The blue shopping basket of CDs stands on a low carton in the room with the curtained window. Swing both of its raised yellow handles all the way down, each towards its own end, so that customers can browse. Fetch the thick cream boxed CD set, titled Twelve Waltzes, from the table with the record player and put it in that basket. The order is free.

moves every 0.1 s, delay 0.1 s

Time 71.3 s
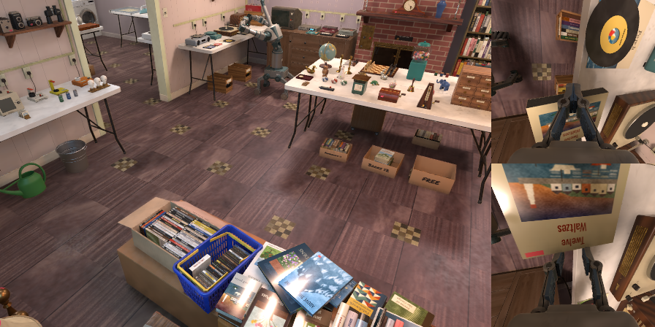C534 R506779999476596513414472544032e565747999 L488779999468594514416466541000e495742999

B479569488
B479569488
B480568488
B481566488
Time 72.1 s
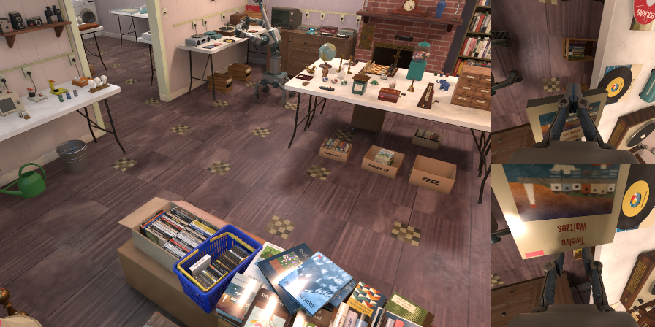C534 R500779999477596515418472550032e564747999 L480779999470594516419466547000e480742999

B486547492
B487542492
B489536493
B491530495
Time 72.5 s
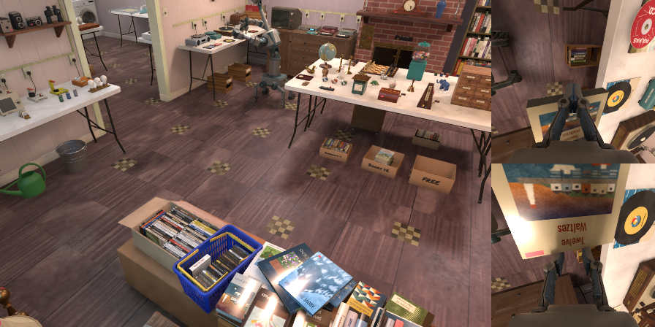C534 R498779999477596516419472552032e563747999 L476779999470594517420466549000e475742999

B493524496
B495517497
B497510498
B499504499
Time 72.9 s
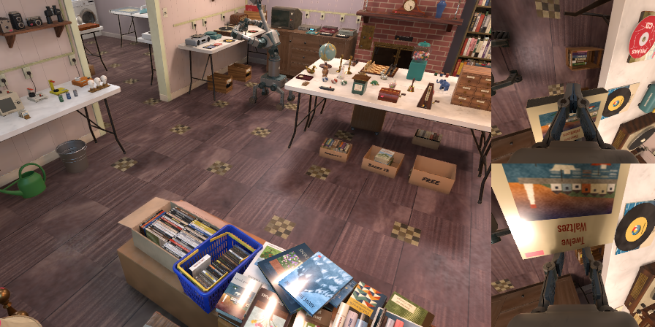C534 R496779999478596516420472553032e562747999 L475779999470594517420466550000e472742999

B500505500
B500513501
B499523501
B499532501
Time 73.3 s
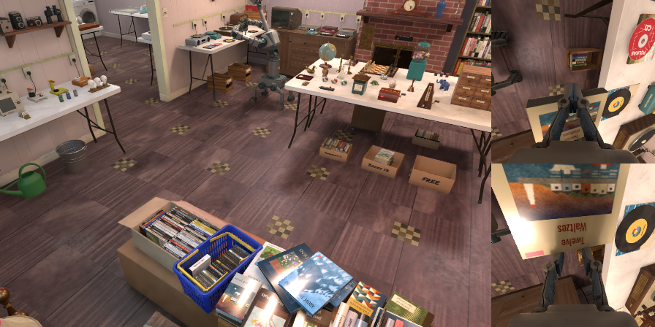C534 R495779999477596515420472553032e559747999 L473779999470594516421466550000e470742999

B499540501
B499547502
B499552502
R498497493 B499557502
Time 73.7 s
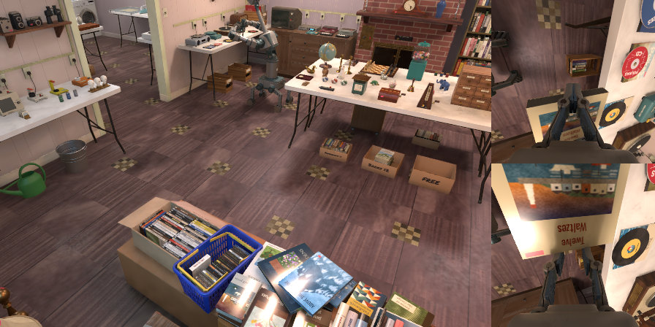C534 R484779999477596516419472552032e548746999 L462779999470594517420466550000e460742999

B499561503
B498565503
B498568503
B498570504
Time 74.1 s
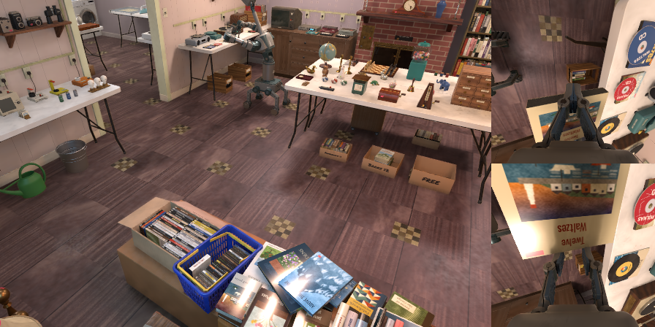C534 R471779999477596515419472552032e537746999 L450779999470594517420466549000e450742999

B499570504
B499569503
B499567503
B498563503
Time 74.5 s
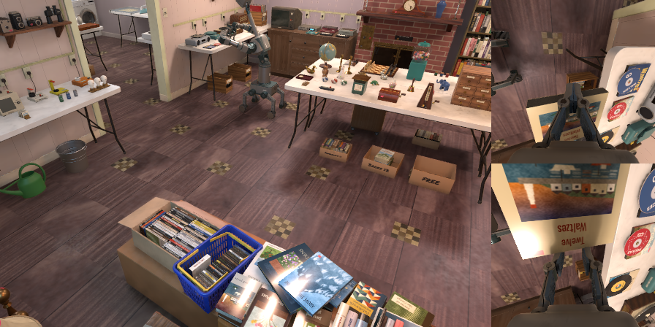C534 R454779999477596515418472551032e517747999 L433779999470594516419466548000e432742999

B498559503
B499554503
B499548502
B499540502
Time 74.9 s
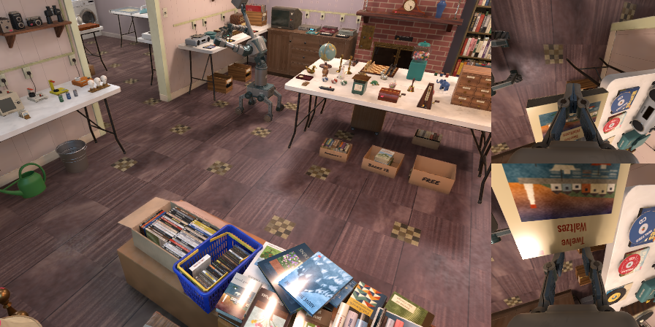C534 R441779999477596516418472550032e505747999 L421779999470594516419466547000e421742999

B499533502
B500524501
B500516500
B500508501
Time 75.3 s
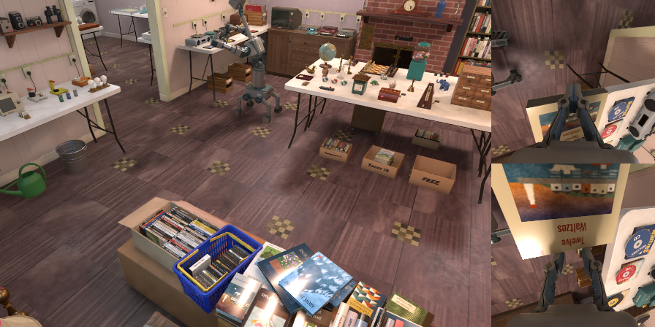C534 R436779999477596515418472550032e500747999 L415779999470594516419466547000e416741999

B500505501
B501509503
B503519505
L501499500502501499500 B504529506
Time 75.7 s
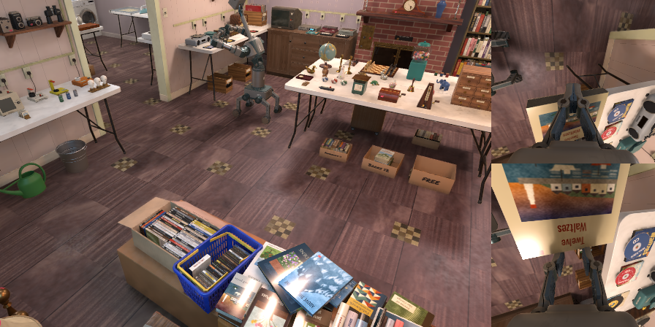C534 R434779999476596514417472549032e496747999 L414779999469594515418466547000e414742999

B505538508
B505544511
B506550513
B507555514
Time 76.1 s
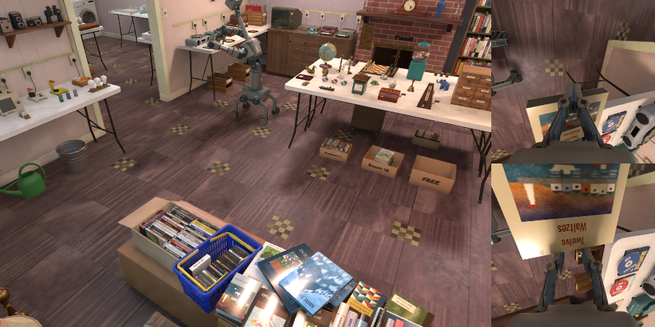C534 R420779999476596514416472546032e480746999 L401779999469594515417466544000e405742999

B507559515
B507563516
B508566517
B509569517
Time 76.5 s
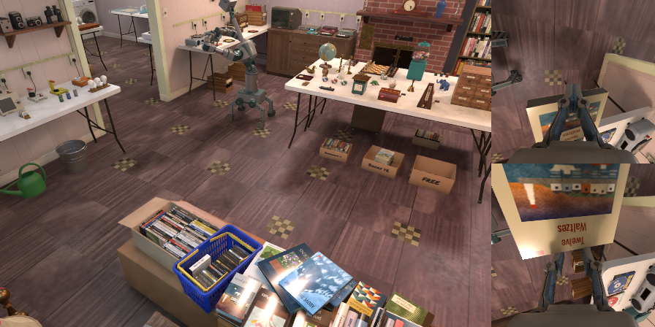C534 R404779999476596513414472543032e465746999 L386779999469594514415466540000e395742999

B508570518
B508569518
B508567517
B508564516
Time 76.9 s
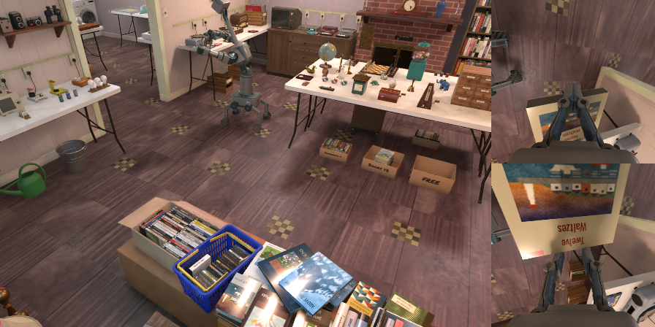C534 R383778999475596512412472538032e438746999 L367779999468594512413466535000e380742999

B507561515
B507556514
B506550513
B506543512
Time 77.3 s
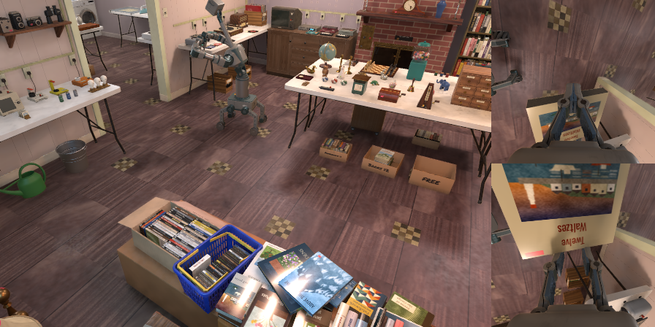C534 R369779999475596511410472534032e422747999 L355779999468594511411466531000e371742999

B505536510
B504529507
B502520505
B501511503
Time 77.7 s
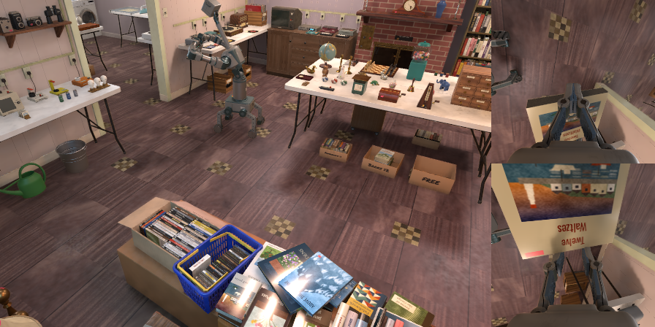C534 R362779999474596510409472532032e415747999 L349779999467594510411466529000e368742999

B501505502
B501507503
B502514505
B504524509
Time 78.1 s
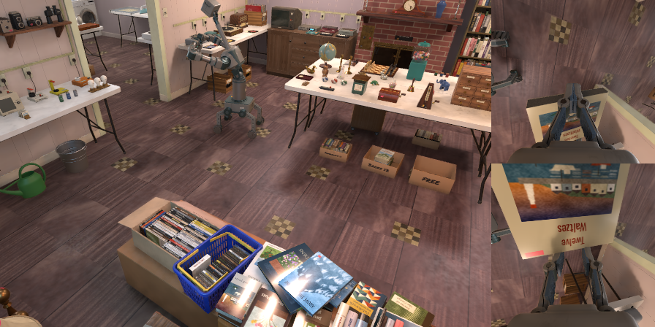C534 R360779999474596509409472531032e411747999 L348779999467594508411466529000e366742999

B506533513
B507541516
B508547518
B509552521
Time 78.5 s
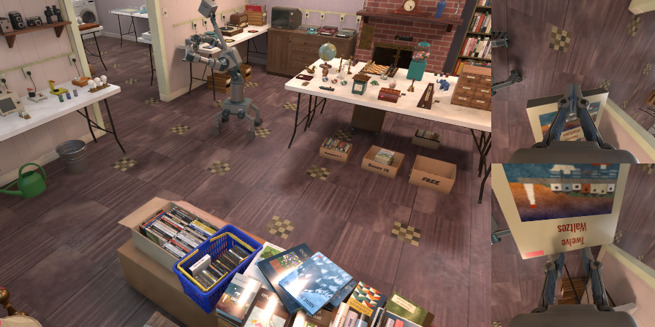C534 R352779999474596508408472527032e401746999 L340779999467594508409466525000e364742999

B510557523
B510561525
B511564527
B511567528
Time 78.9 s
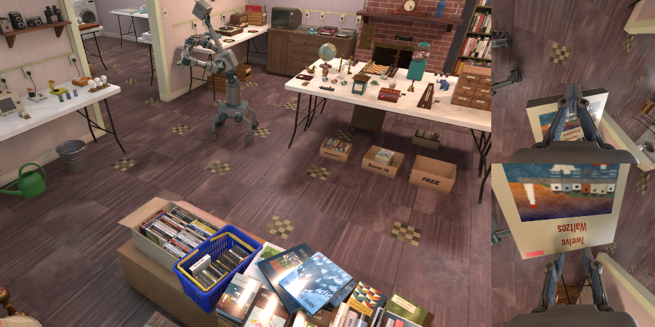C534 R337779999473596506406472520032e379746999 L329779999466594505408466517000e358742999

B511569528
B511570528
B511568528
B511566528
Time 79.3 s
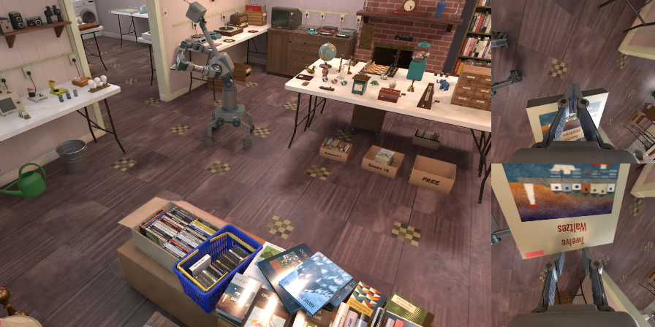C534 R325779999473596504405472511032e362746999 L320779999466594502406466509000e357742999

B510563526
B510559524
B509553522
B508547520
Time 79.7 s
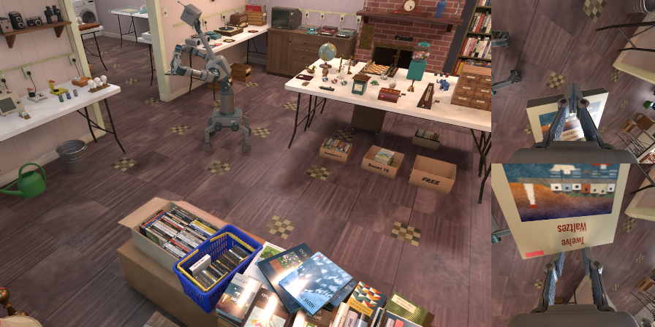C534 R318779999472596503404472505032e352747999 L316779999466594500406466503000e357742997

B507540517
B506533514
B504525510
B503517507
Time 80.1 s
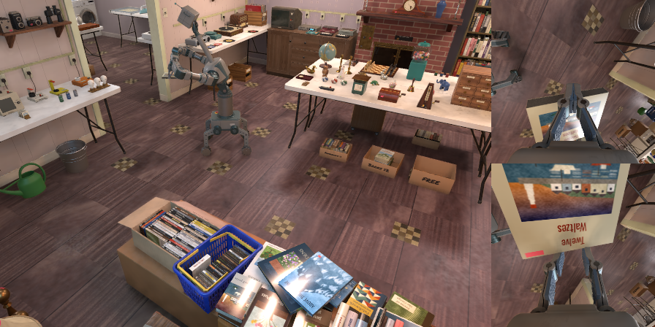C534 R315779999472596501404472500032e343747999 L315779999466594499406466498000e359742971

B502508504
B501504502
B501509503
B502518506
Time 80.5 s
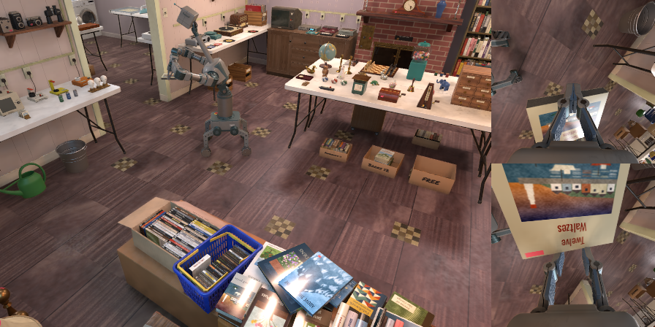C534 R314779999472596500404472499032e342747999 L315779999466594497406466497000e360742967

B503528509
B504536512
B506543514
B507549517
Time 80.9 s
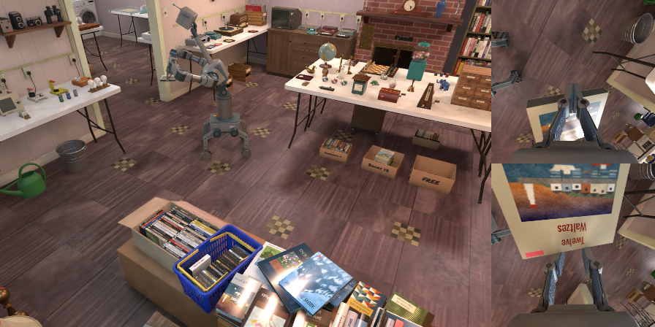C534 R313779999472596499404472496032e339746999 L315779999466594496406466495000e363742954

B507554519
B507559521
B507563522
B507566524
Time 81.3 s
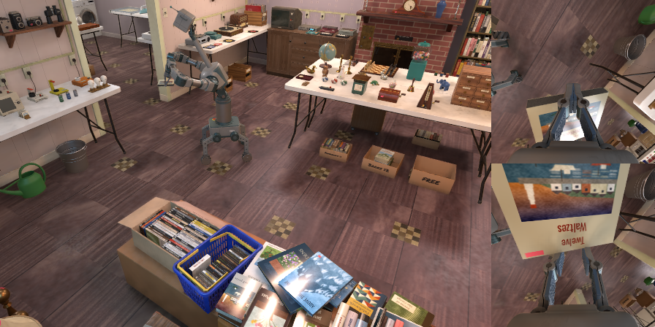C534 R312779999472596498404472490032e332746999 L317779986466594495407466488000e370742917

B508569525
B508570525
B508569524
B508568524
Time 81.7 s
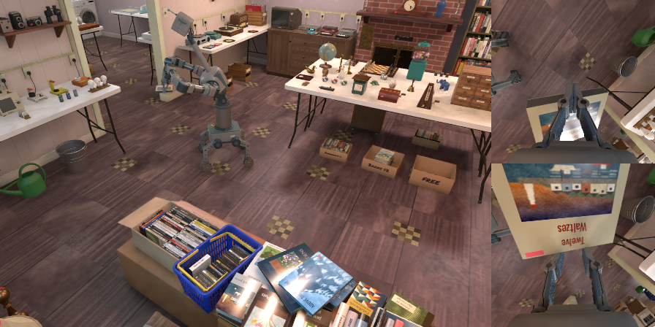C534 R314779990473596496405472483032e330746999 L321779950467594493408466482000e377742890

B508566524
B507562522
B507557521
B506552519
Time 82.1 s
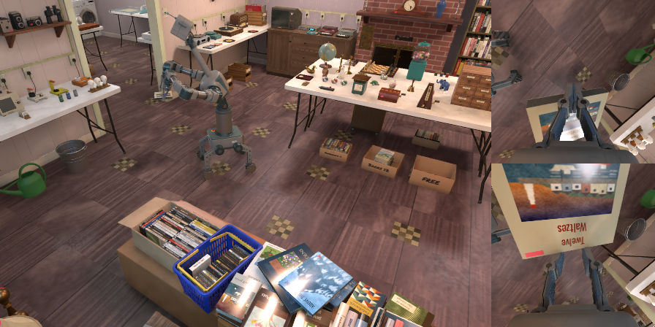C534 R319779952473596495407472477032e328747999 L329779913467594491409466476000e388742857

B505546516
B505539514
B504532512
B503523509
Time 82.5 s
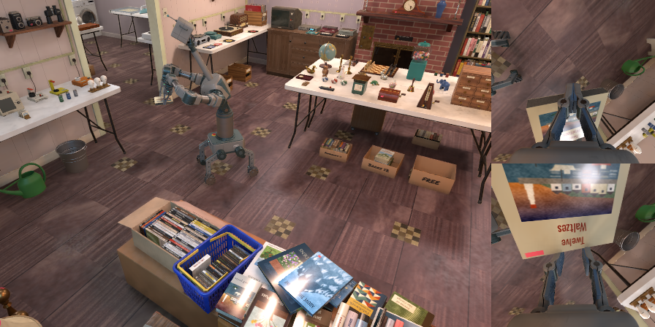C534 R324779925473596493408472472032e329747999 L336779886468594489411466471000e400742830

B502515505
hold
B501505501
B502510503
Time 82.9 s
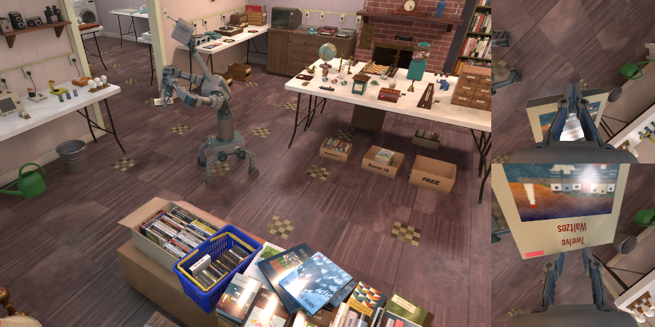C534 R325779920473596493408472471032e329747999 L337779881468594488411466470000e401742826

B504520505
B505529508
B506537510
B508544512
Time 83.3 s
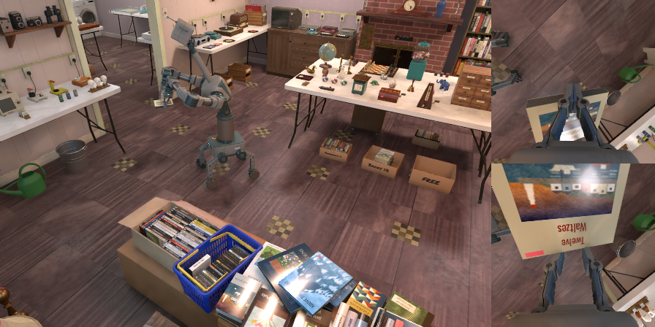C534 R326779909474596491409472470032e330747991 L339779871469594487411466469000e405742817

B509550514
B510554516
B510558518
B511563519
